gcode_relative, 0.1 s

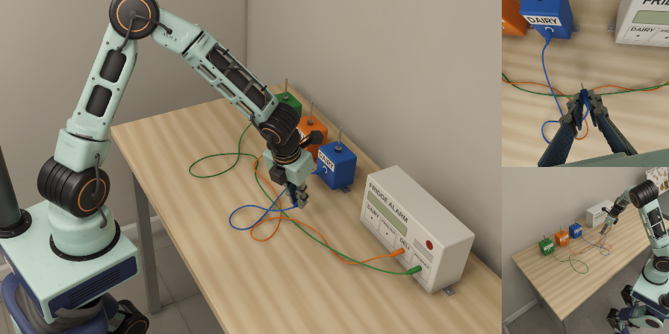R 492 -181 94, 33 6 -94, 16 -99 -1, 12. Base. Camera -298 -935 1052, 51 60 -62, 77 -64 2

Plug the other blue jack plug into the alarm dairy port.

G91 G1 X9.0 Y-20.4 Z-2.5 A-0.2 B0.1 C-3.7 S0.0
